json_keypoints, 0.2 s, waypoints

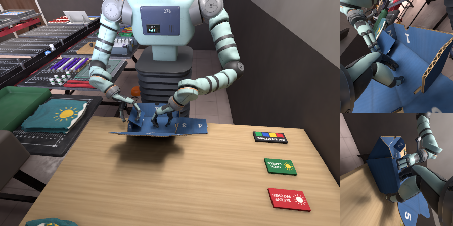R 467 -87 53, 54 16 -83, -12 99 11, 43, tips 13 12 105, 18 68 105, 4 67 105. L 451 51 14, 14 -2 -99, -2 100 -2, 29, tips 13 -25 103, 17 -67 105, 3 -65 105. Base. Camera 1010 165 562, -76 -11 -64, -12 99 -3
{"right": {"points": [402.9, -105.6, 152.8, 470.8, -117.7, 49.7, 463.6, -55.8, 56.7], "thumb": [12.9, 12.2, 104.6], "index": [17.6, 68.3, 104.5], "middle": [3.5, 66.7, 105.0]}, "left": {"points": [433.3, 53.1, 133.2, 450.0, 75.4, 14.0, 451.0, 26.7, 15.0], "thumb": [13.1, -25.0, 102.8], "index": [16.6, -67.3, 104.5], "middle": [3.4, -65.2, 104.6]}, "base": [0.0, 0.0, 0.000]}

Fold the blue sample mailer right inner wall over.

{"right": {"points": [412.8, -96.0, 146.4, 470.9, -112.9, 38.5, 465.5, -53.3, 43.0], "thumb": [13.0, 11.6, 104.6], "index": [17.9, 62.6, 104.8]}, "left": {"points": [434.3, 54.3, 125.9, 450.6, 89.9, 7.1, 452.0, 18.8, 7.2], "thumb": [12.6, -5.9, 104.3], "index": [18.6, -71.3, 105.6], "middle": [3.4, -70.7, 105.5]}, "base": [0.1, 0.1, 0.000]}
